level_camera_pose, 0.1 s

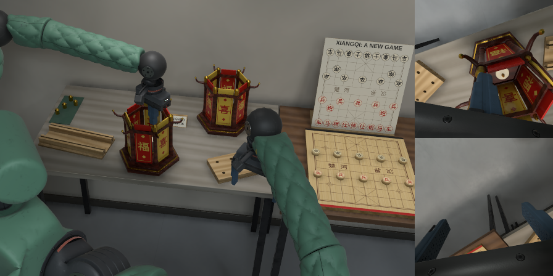R 168 957 982, 0 100 0, -86 1 51, 110. L -132 1031 1364, 0 100 0, -79 0 61, 0. Base. Camera 1256, 3 63 78, 100 -4 0
R542739496500600500414501551110 L467758591500600500421500561000 B500500500

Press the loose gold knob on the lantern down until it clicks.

L467759591
